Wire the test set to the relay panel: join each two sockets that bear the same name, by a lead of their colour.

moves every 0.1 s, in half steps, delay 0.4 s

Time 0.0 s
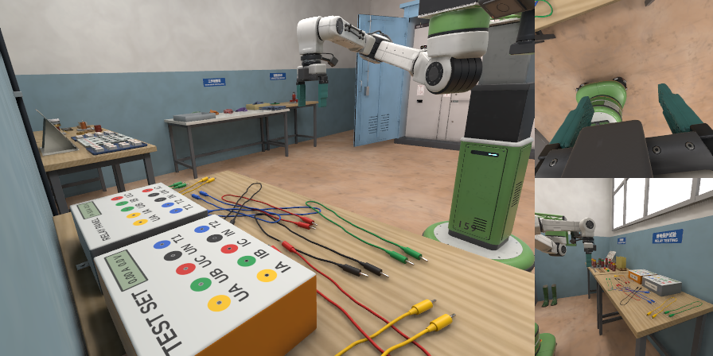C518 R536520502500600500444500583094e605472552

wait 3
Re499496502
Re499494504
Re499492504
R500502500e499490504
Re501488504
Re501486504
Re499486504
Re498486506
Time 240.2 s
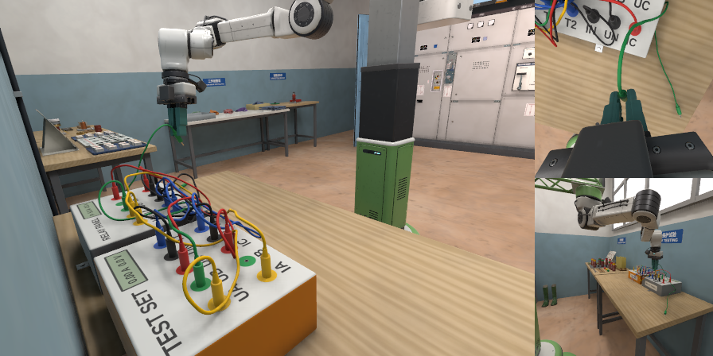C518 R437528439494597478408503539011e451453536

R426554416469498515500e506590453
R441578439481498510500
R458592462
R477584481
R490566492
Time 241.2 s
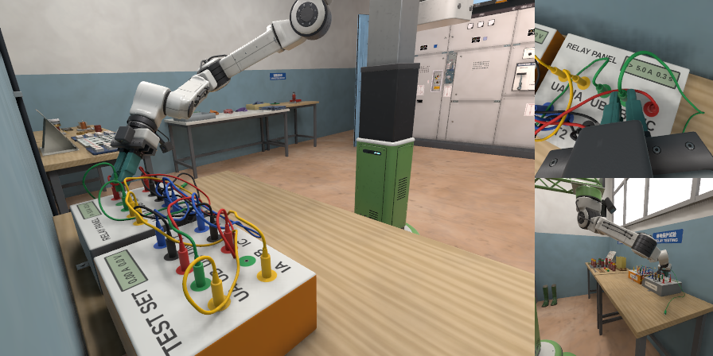C518 R412549402477575438406500534011e452489518

hold
hold
R500506500
R501512498
R503514499
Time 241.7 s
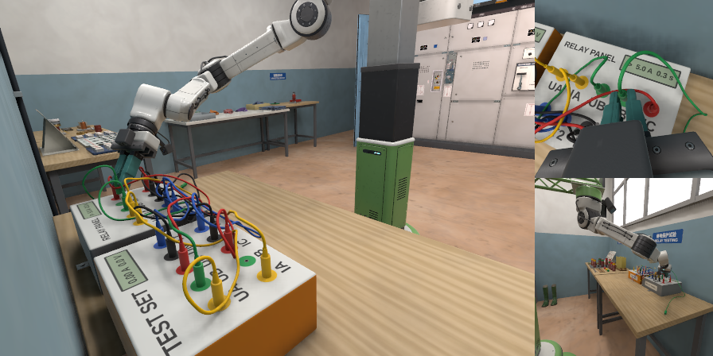C518 R412550402477575438406499534011e453490518

R500512500
R499510502
R500510500
R500508500
hold
hold
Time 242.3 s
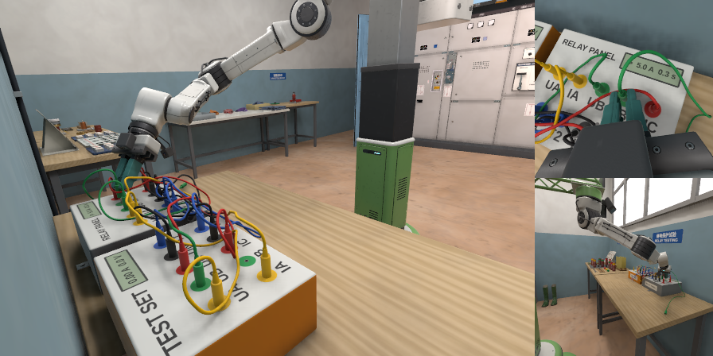C518 R412552402477575438406499534011e453491517

R500512500e501502498
R502522501e503508497
R502528501e506514496
R501532503e508518494
R501528503e506514496
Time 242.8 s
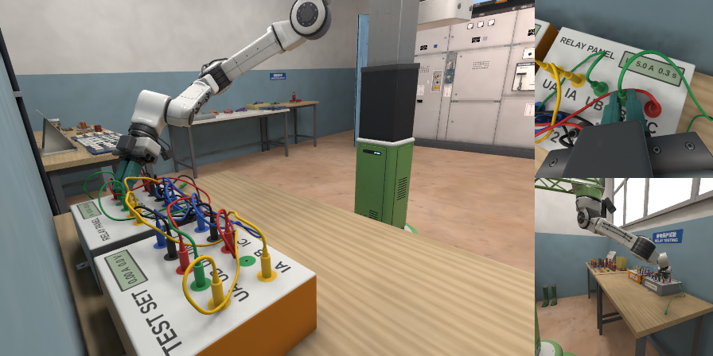C518 R412553402477575438406500534011e453492517

R501522503e502506494
R502514501e498498495
R500504500
R500500500
R501498498
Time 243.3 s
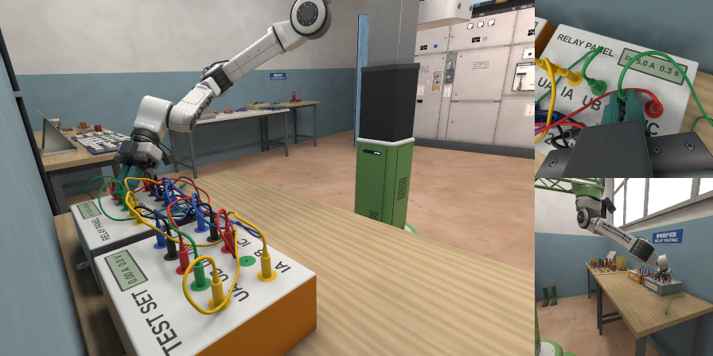C518 R412556402476574437406499534011e455494517

hold
hold
hold
R500500500500500500511
hold
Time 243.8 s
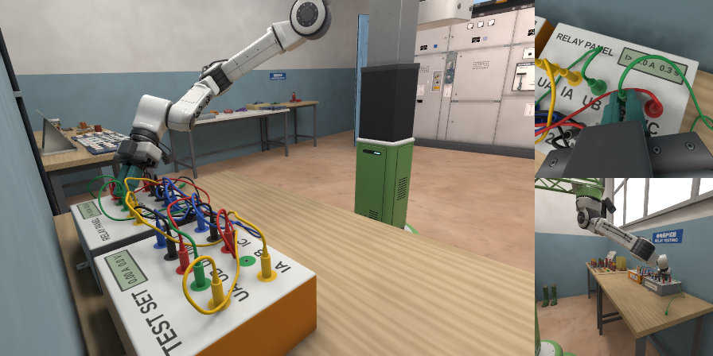C518 R412556402477575438406499534011e454493517

hold
hold
hold
hold
hold
hold
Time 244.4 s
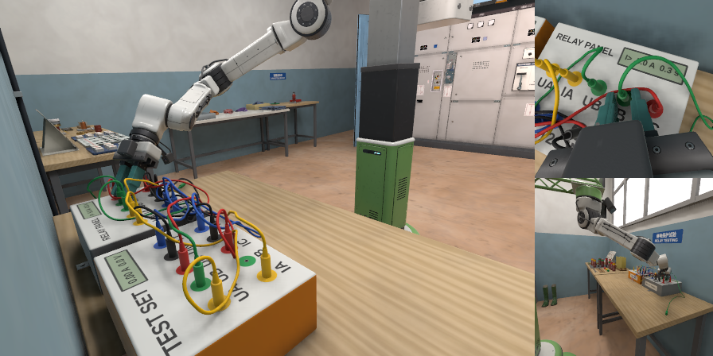C518 R412556402477575438406499534022e454493517

R505472515
R510440527
R508404531e488444545
R505388529503500499500e480418539
R500386542516504491500e471382528
R497400563529506483500
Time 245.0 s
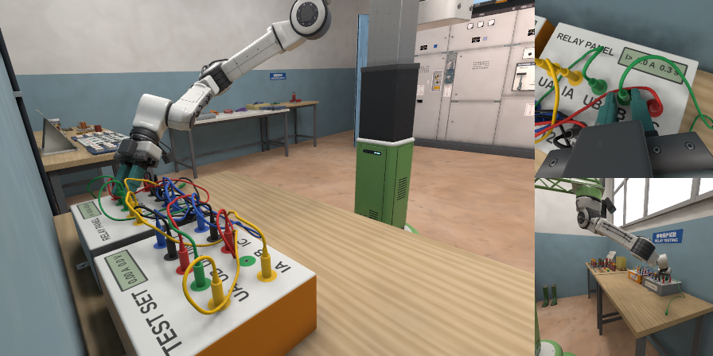C518 R412554403477575438406499534022e454492518

R495434585540508476500
R492470605548508472500
R490500613552508472500
R489520615553510470507
R490536613551510469500e492460469
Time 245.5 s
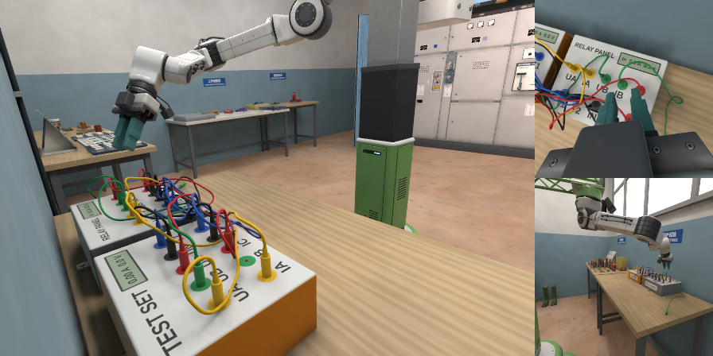C518 R413528414480582447407501537022e449468527

R491546609550510471500
R491554603552510472500
R493564597553510470500
R494570589553510470500
R496574583552510472500
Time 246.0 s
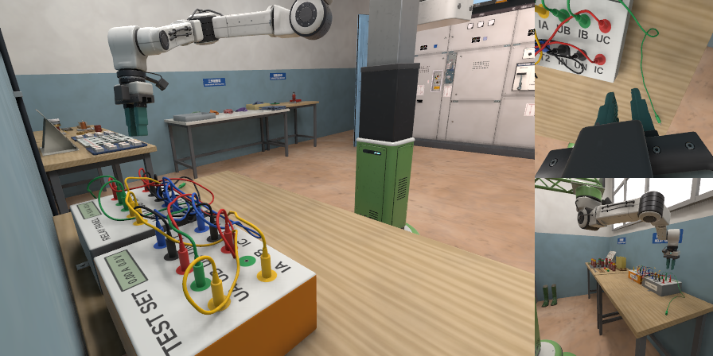C518 R410528443501599489411506546022e446449524

R498576578552508474500
R501578570550508473500
R504574561542508477500e514592401
R507572551533506484500e522590412
R510564544526502488500
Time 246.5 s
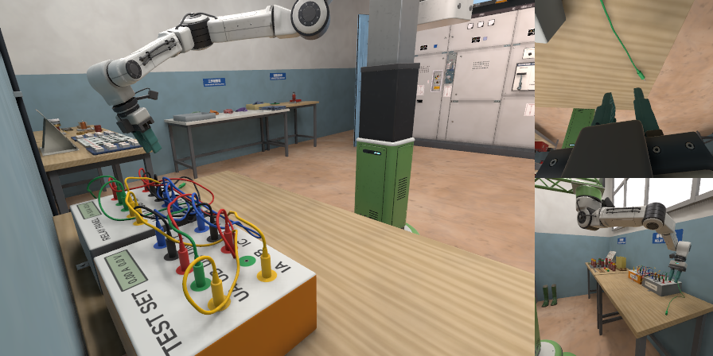C518 R409545468528590533418505556029e443457509

R513560534515500493500
R512548526507500498500
R507526515
hold
hold
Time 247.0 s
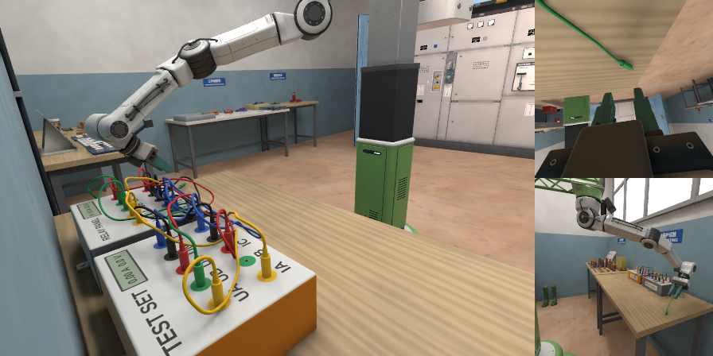C518 R410564483546568557422500562029e447480486

hold
R509512512
R517526523
R522532529497500501500
R520532528
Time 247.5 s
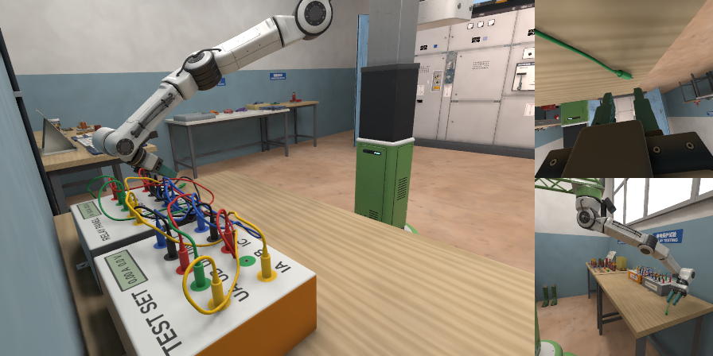C518 R412570486546566560422499562029e450486484

R515530524
R514528515
R507520509e503508497
R504512506
hold
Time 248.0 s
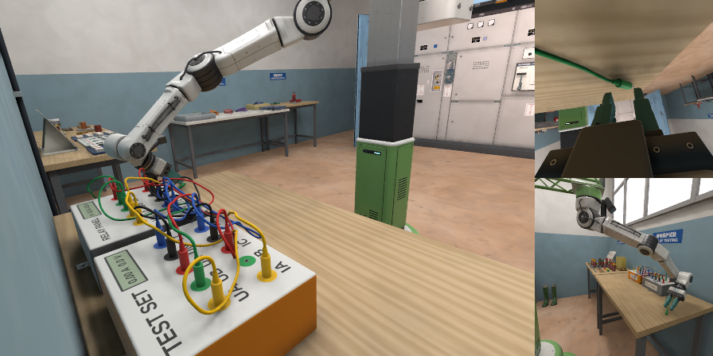C518 R416577492546566559422499562029e449487492

R500500500
R500500500500500500471
hold
hold
hold
hold
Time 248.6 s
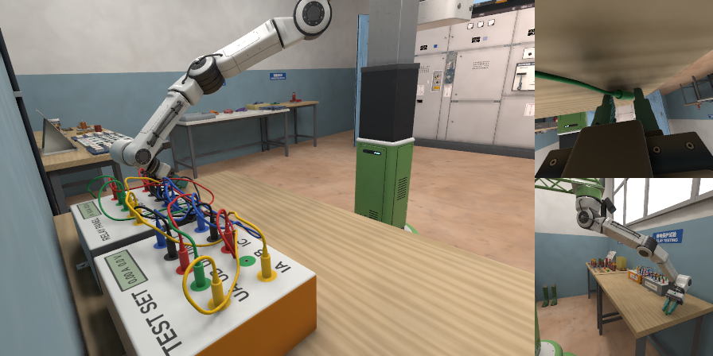C518 R417581494546566559422499562029e450489492

hold
hold
hold
hold
hold
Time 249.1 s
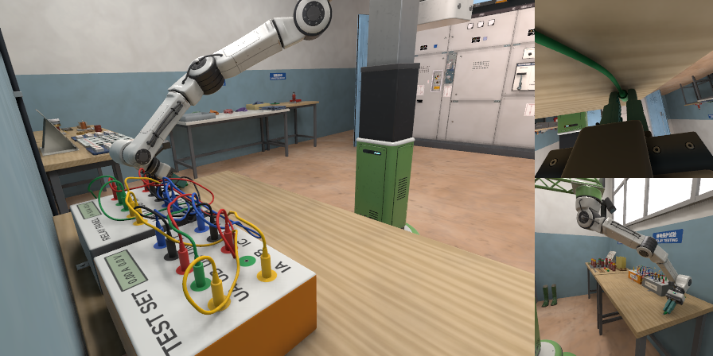C518 R417581494546566559422499562012e450490492

R503466491
R510430478497500501500
R520404462494502504500e470404561
R529398449489502507500e472402554
R532398435485504512500e483398549
R535402425479504516500
R539408418475504517500
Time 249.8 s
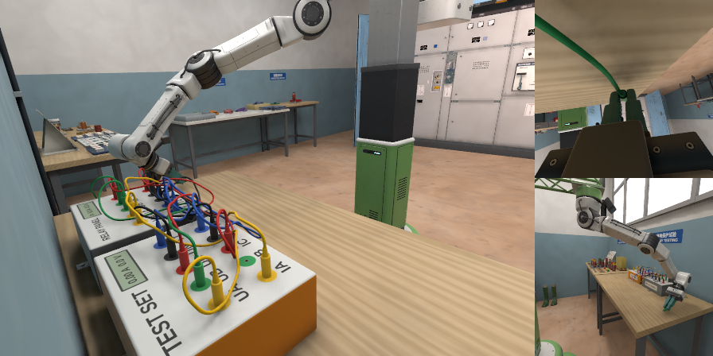C518 R418574492545567559422499562011e448483497

R541414415474506519500
R543418409474506520500
R544422405474504520500e505436517
R545426402474504520500e504438501
R545432397473506522500
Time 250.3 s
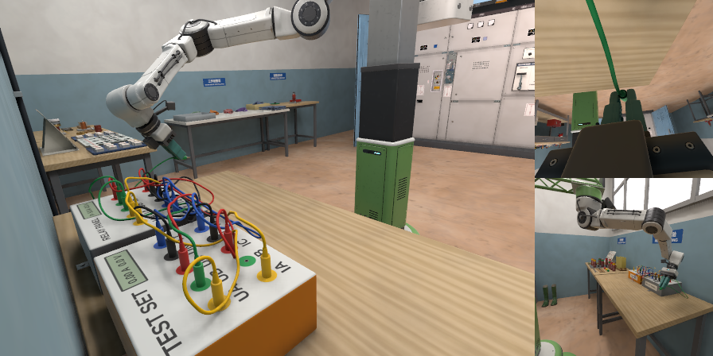C518 R426549475537580546423499564011e443458510

R548440394473506522500
R549446392475504523500e500468475
R549452390475504523500e499472461
R551458386475504523500e498478453
R553466385475504523500e498486440
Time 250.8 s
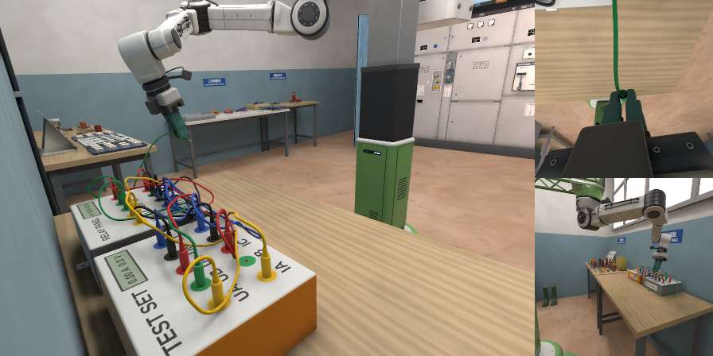C518 R437529450521595525426499567011e444442513

R553474385475504523500e499492430
R554478383475504523500e501496426
R552484383475504523500e504502417
R554490383475504523500e509508408
R554494383474504525500
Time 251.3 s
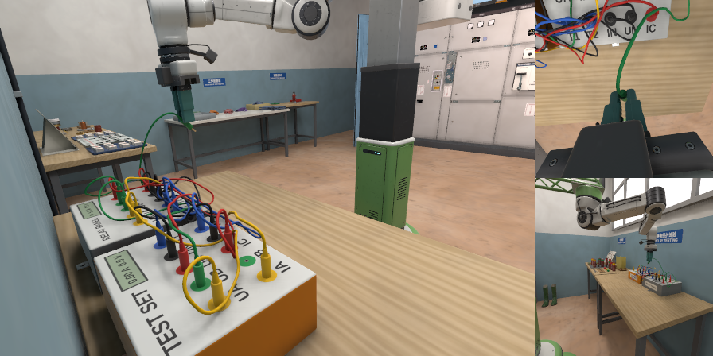C518 R451517420501600502429499571011e444436502

R554500383476504525500
R552506383476504525500e529528387
R551512385476504525500e538532386
R553518387476504525500e546540389
R551530391479504524500e556548390
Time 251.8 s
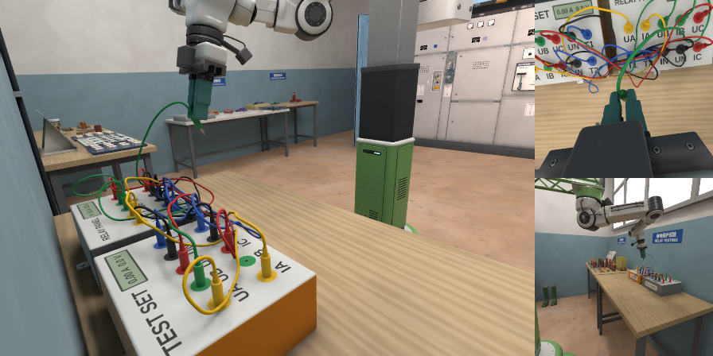C518 R465514389479596481432500573011e446437478

R548542394481504523500e560556396
R544562405485502518500
R539582420489502513500e565568425
R527598442493500508500e555570445
R518600460e548572462
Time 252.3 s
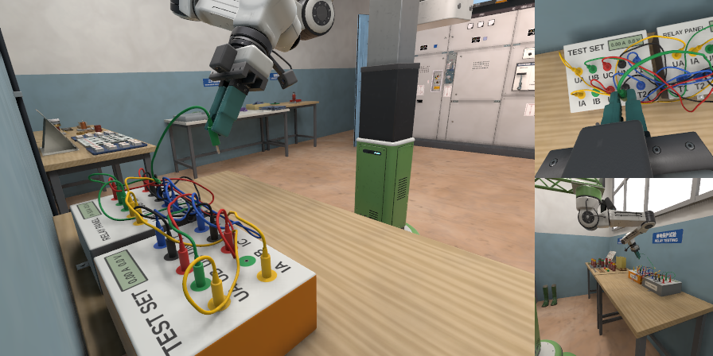C518 R479518359458583463435500576011e457446448

R507592479e533562480
R501572492e520546492
R497542501e510528497
R497514503
hold
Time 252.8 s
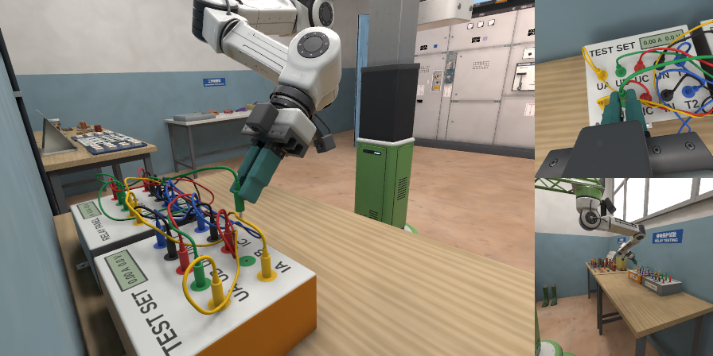C518 R489539339449575457436501577011e473464430

hold
R500500500
R501500503
R506502506
R508508507
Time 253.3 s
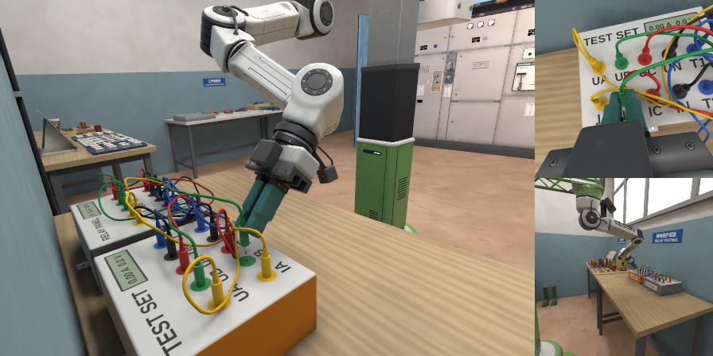C518 R489549338449575457436501577011e475470429

R505514504
R493514495
R477508486
R465502479e501496496
R461498478
R461498478
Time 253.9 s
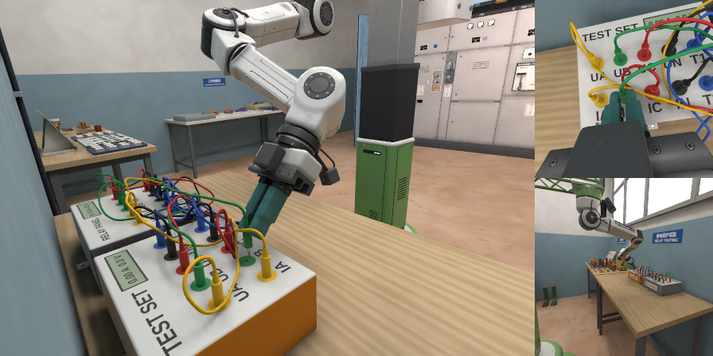C518 R490550339449575457436501577011e476472429

R459498477
R464498483499502502500
hold
R493496508e501498498
R519496526e498496499
